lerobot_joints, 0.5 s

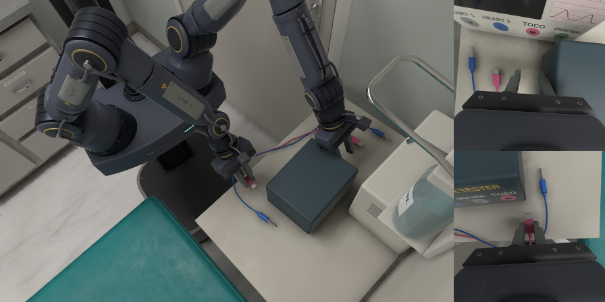R joints -56 59 -14 106 -59 19 92, 419 105 848, 41 7 -91, 17 -99 0, 17. L joints 8 36 -15 104 -31 9 18, 530 355 862, 42 7 -90, 18 -98 0, 37. Torso joints 525. Base. Camera 768 -51 1717, -46 16 -87, 56 81 -15
{"right_j1.pos": -55.8, "right_j2.pos": 59.4, "right_j3.pos": -13.8, "right_j4.pos": 105.8, "right_j5.pos": -59.4, "right_j6.pos": 19.3, "right_j7.pos": 92.4, "right_grip.pos": 15, "left_j1.pos": 7.6, "left_j2.pos": 36.5, "left_j3.pos": -15.2, "left_j4.pos": 104.5, "left_j5.pos": -31.1, "left_j6.pos": 9.5, "left_j7.pos": 17.9, "left_grip.pos": 34, "t1.pos": 524.9, "forward.pos": 0.0, "left.pos": 0.0, "turn_left.pos": 0.0}

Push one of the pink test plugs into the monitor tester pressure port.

{"right_j1.pos": -55.8, "right_j2.pos": 59.3, "right_j3.pos": -13.7, "right_j4.pos": 105.8, "right_j5.pos": -59.3, "right_j6.pos": 19.4, "right_j7.pos": 92.2, "right_grip.pos": 0, "left_j1.pos": 0.2, "left_j2.pos": 37.7, "left_j3.pos": -18.4, "left_j4.pos": 105.4, "left_j5.pos": -34.7, "left_j6.pos": 9.6, "left_j7.pos": 26.6, "left_grip.pos": 36, "t1.pos": 524.3, "forward.pos": 0.0, "left.pos": 0.2, "turn_left.pos": 0.0}
